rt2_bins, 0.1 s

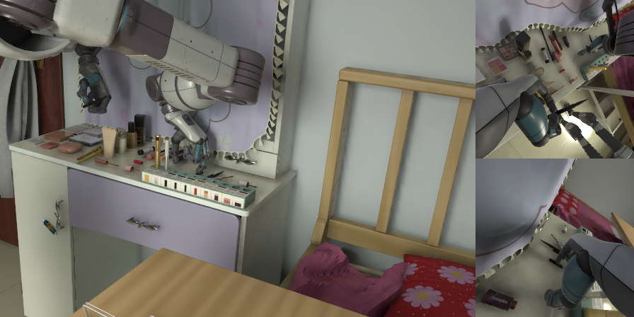R 718 -52 29, 0 12 -99, -1 -99 -12, 44, tips 20 14 150, 22 102 151, 9 54 92. L 604 265 172, -86 -34 -39, -49 28 83, 0, tips 25 -46 133, 29 -68 136, 9 -56 79. Base. Camera -440 -879 551, 82 46 -33, 51 -86 8

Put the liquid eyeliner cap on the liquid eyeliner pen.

0 128 132 128 128 128 128 161 128 128 128 128 128 128 128 128 128 128 128 128 128 128 128 255 128 128 128 128 128 128 128 128 128 128 128 128
